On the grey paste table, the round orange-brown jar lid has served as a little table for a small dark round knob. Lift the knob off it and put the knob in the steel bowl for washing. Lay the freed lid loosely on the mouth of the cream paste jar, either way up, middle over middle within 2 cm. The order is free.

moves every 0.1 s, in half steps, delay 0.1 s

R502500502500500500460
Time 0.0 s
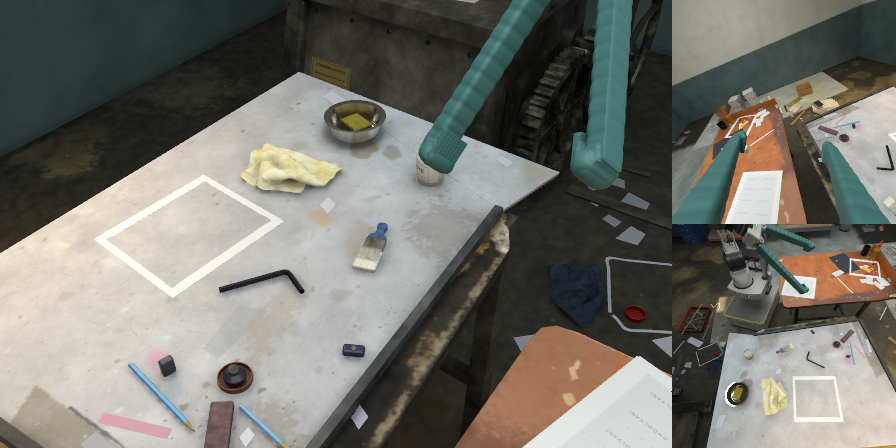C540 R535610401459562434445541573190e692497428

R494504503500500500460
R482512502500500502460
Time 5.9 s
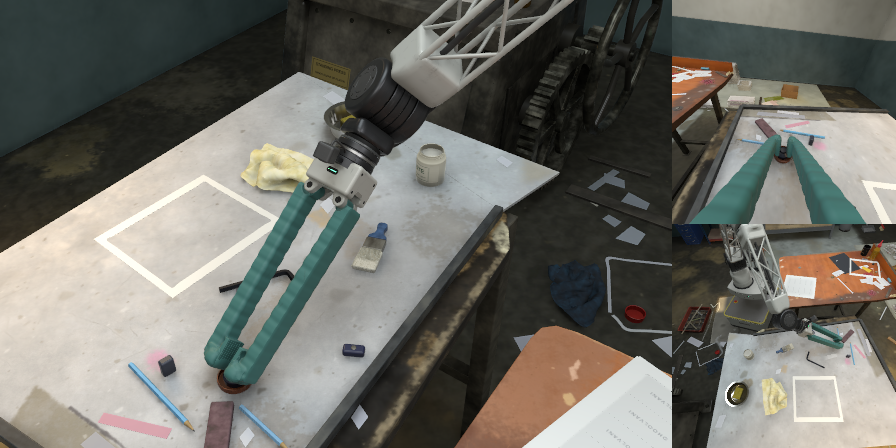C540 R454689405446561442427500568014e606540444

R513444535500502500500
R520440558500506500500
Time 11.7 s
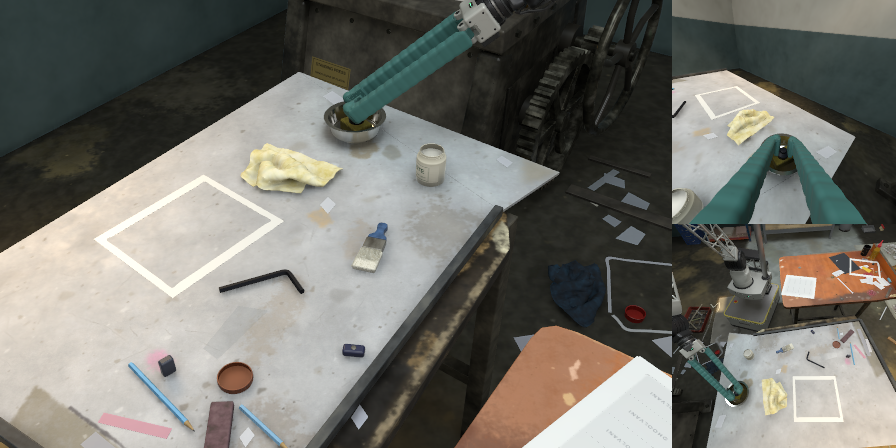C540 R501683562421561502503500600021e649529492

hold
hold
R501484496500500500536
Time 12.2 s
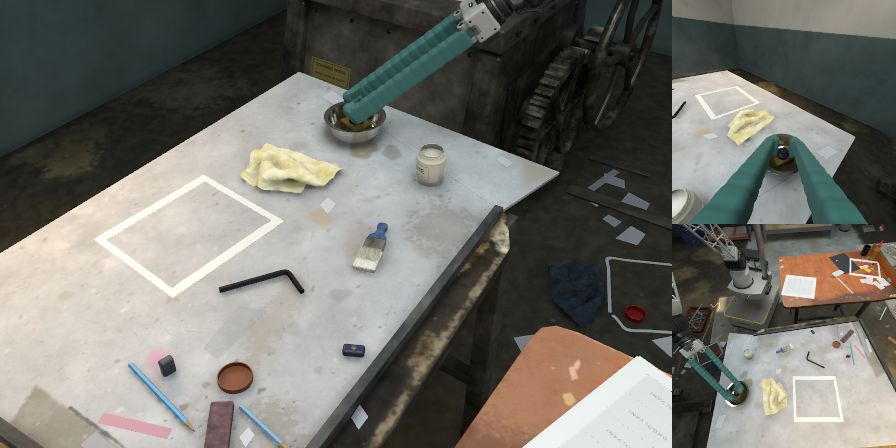C540 R501682562421561502503500600026e650528492

R484448438500494500500
R477448418500490500500
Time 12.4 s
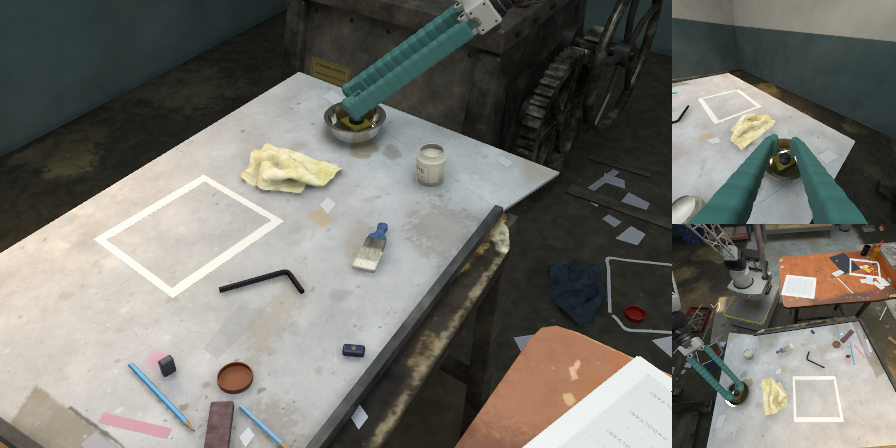C540 R500677558421561502502500600035e651526488

R476458408500486500500
R473470401498484500500
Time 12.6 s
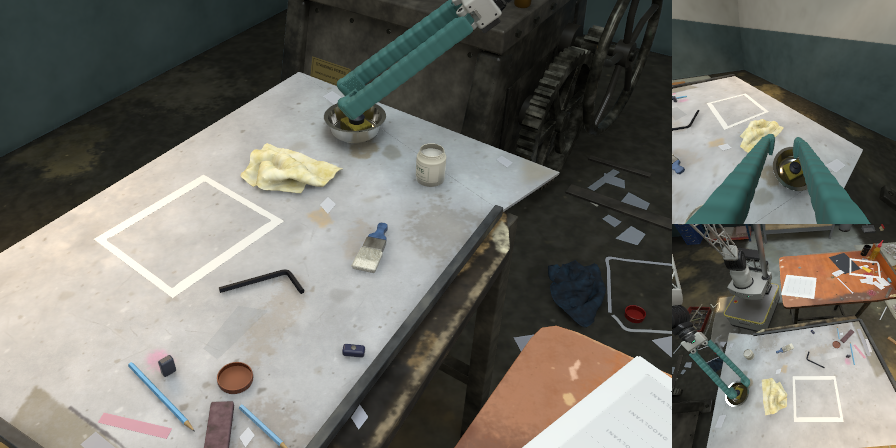C540 R498671550421562500499499600052e652522482

R475474400498484502500
R473480399498482502500
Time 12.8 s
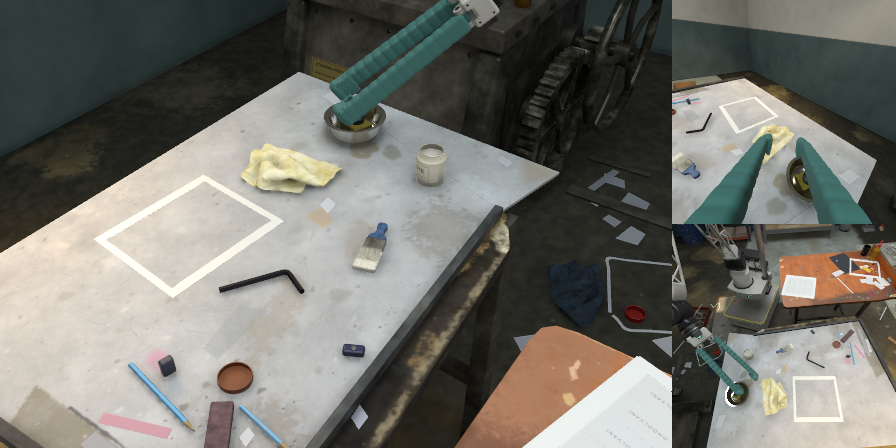C540 R495667539421562496494499600062e653520478

R473482399498480500500
R472488397498478500500
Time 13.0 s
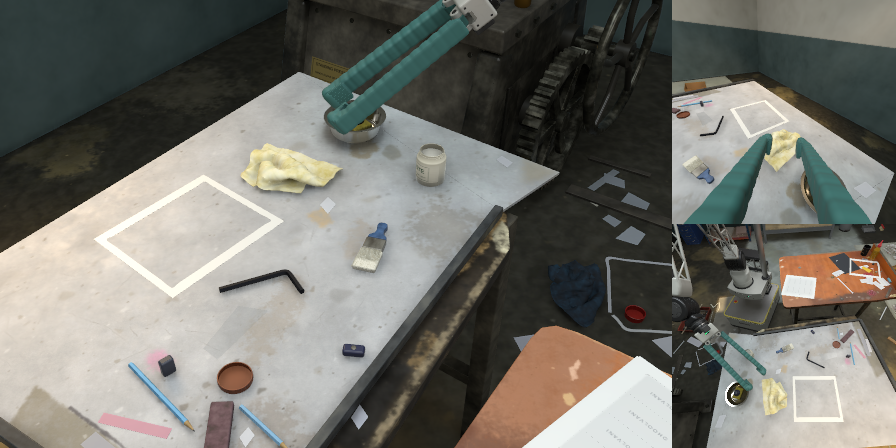C540 R492665528421561491488499599062e652519474

R472488397498476500500
R473492399498476500500
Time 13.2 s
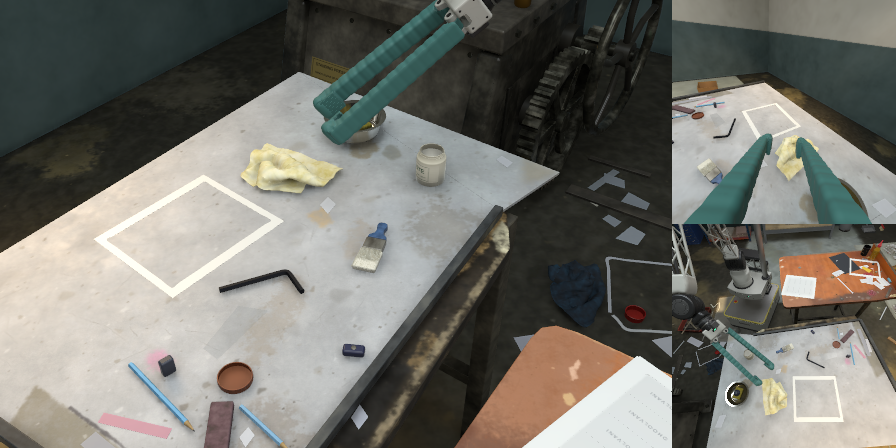C540 R488663516423562485481499598062e651518471

R472494397498476502500
R472498397496478503500
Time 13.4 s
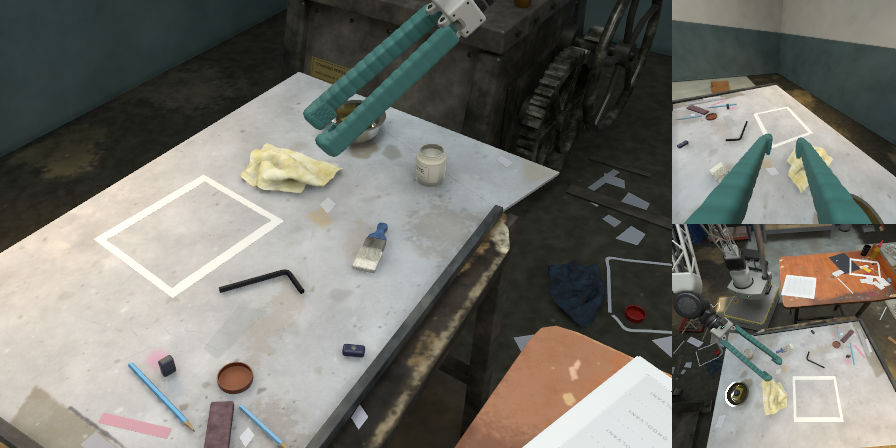C540 R485662503425562478471499596062e648519467

R472498395496476503500
R472500397498476500500
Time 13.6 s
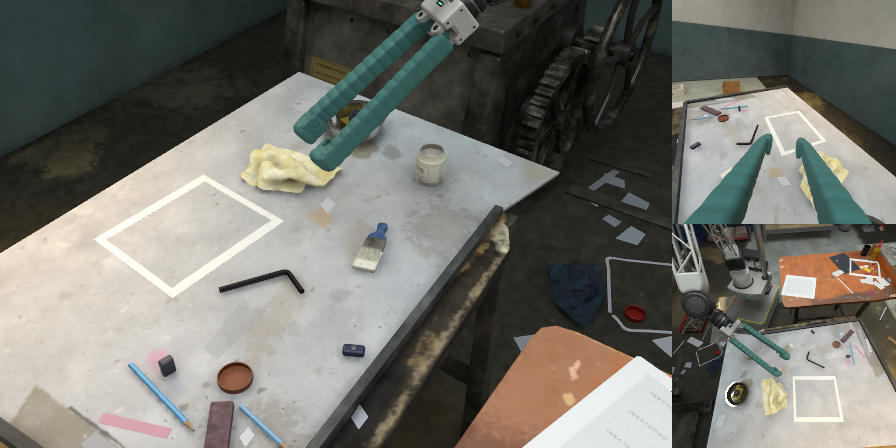C540 R482662494426562473466499594062e647519466

R473500399498476500500
R474502396498476502500
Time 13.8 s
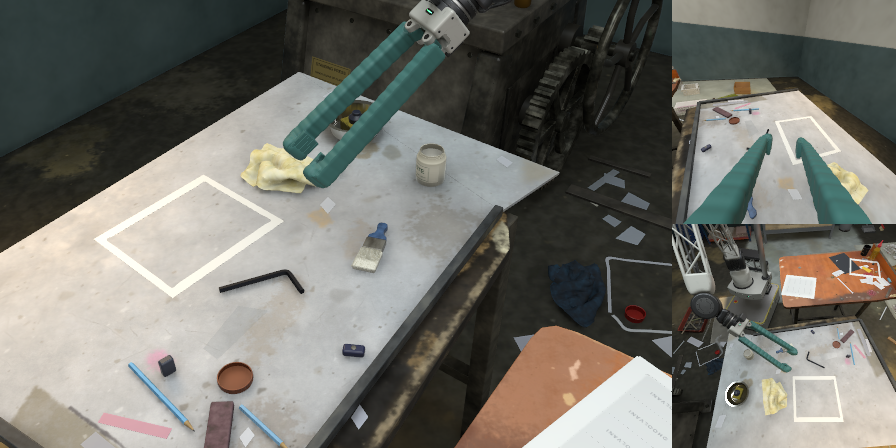C540 R479662483429562467458500591062e643520464

R473506399498476502500
R472508397498478502500
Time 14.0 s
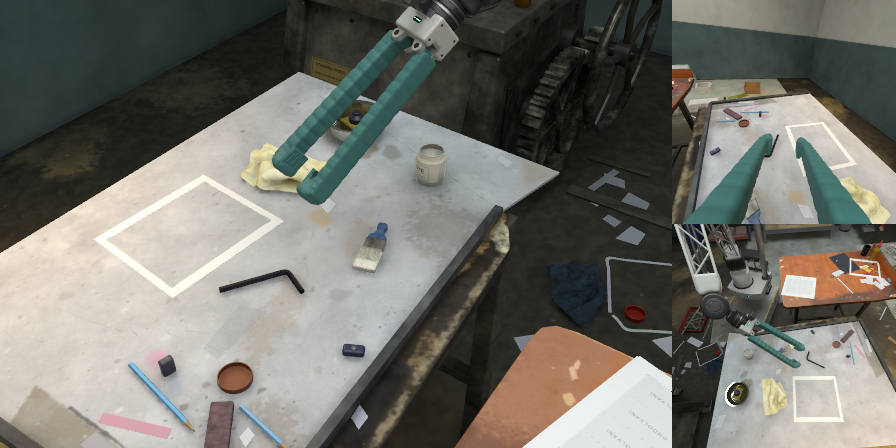C540 R476662471432562461450499587062e640521462

R472512397496478501500
R472510397496478501500
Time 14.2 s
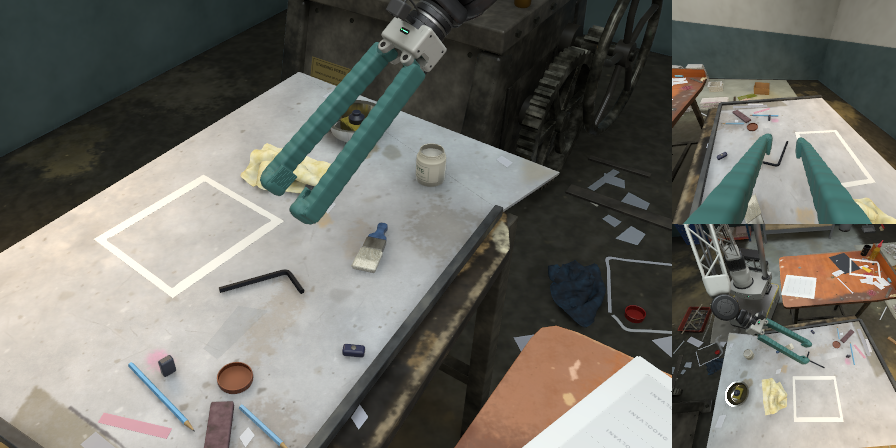C540 R473663460435562456443499582062e636523460

R471516399498480502500
R473518399498482502500
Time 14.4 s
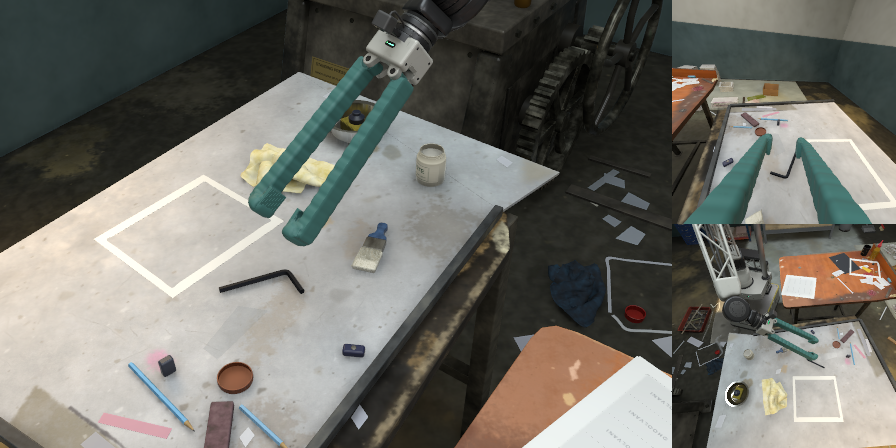C540 R469665449439562450437500578062e631525458

R473522401498482502500
R471528403498484502500
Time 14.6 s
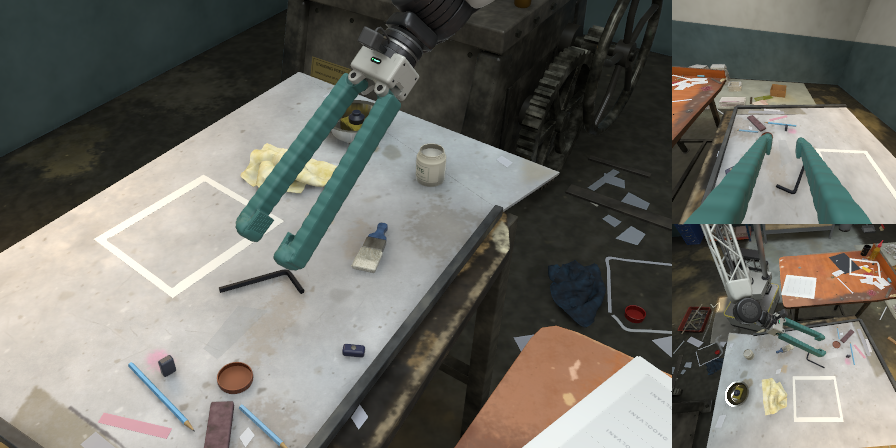C540 R466667438442562447432500573062e626527455

R471530405498486502500
R474536413498488500500
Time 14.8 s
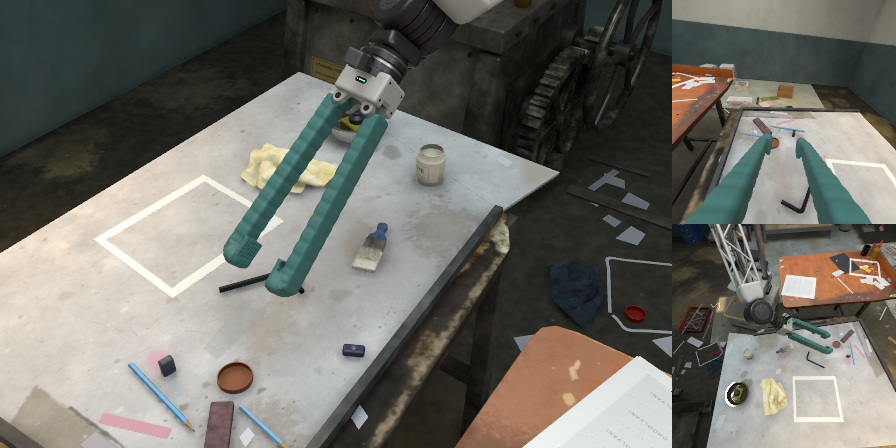C540 R463670427446562443428500569062e621530452

R476544424498492500500
R483540446496496503500
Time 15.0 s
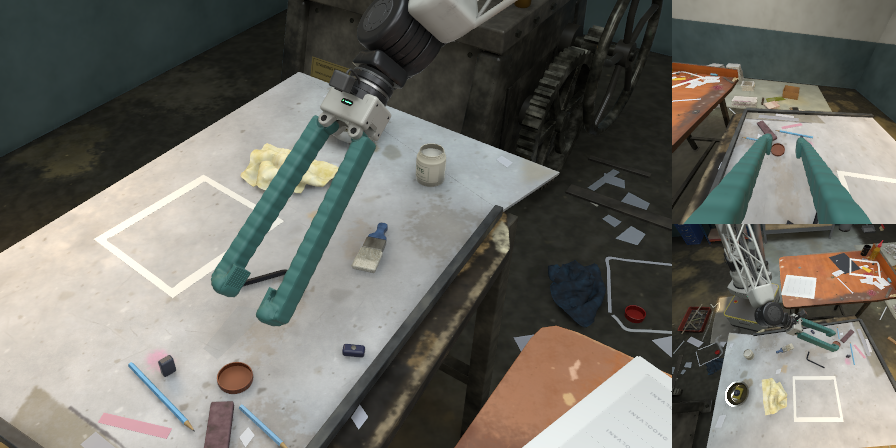C540 R460674417448562441425500566062e616533449

R490530469
R496514488
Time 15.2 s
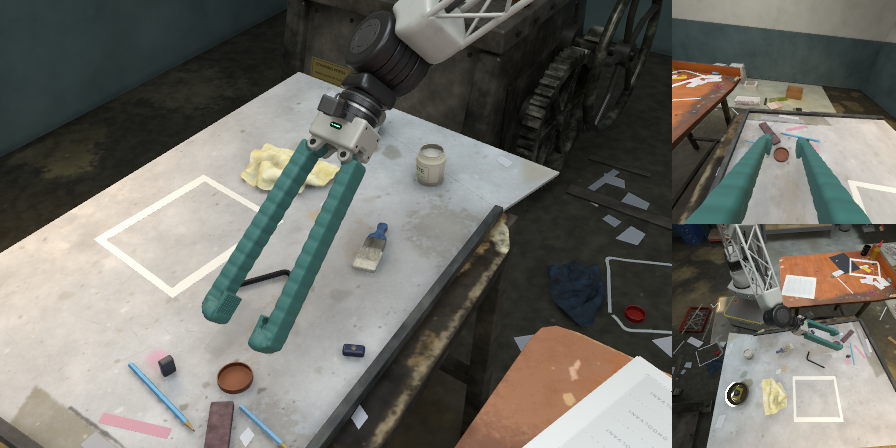C540 R458678410449561439423500564062e612536447

hold
R502500502
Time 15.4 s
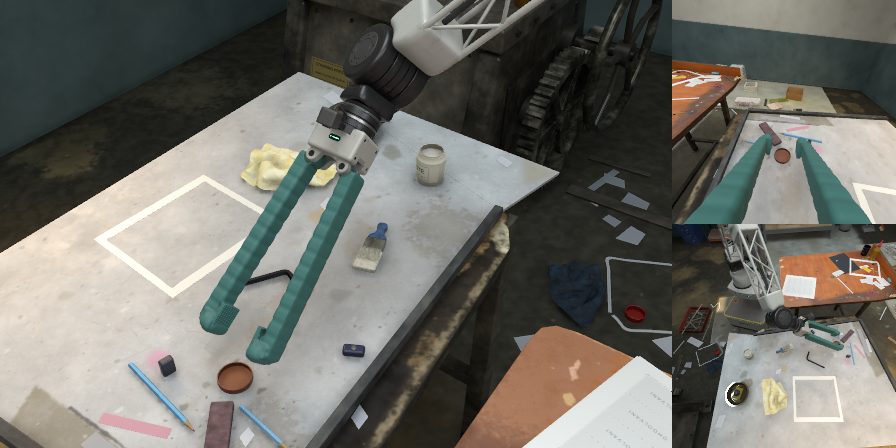C540 R457680409449561439423500564062e610537447

hold
R500502500
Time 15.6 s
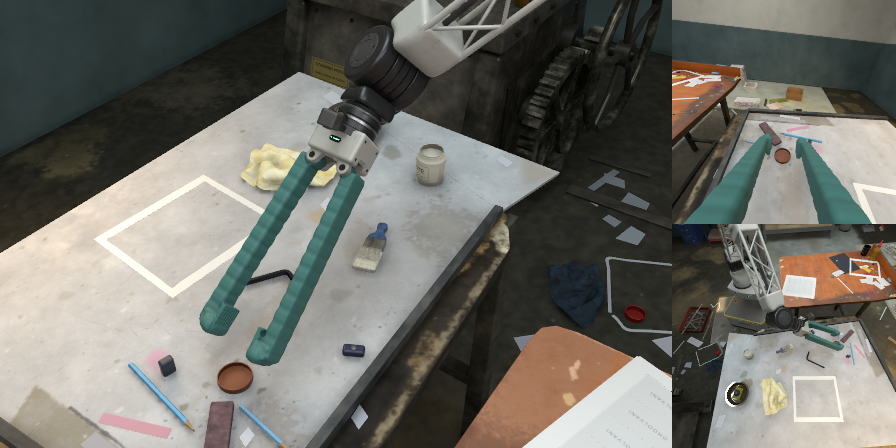C540 R457680409449561439423500564062e610537447

R495514495
R488528487
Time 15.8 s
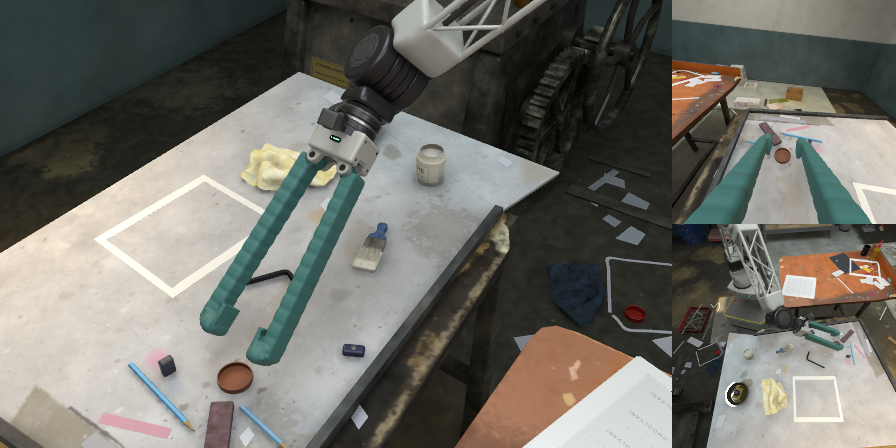C540 R457681409449560439423500564062e609538447

R486542484
R488546485
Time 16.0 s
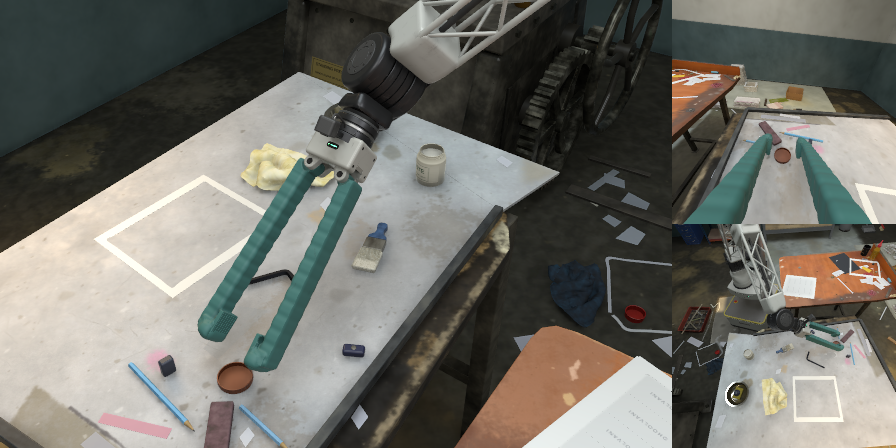C540 R456683408449561439423500564062e608539446

R495538493
R498528498
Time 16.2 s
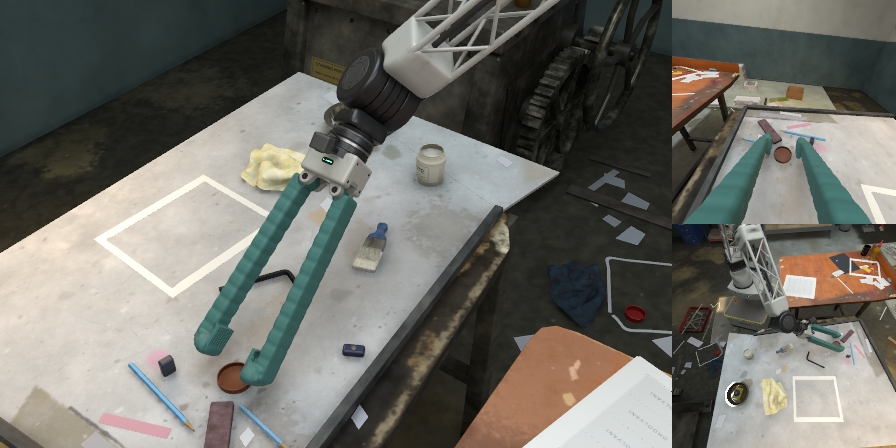C540 R454688406449561439423500564062e605542446

R500512500
hold
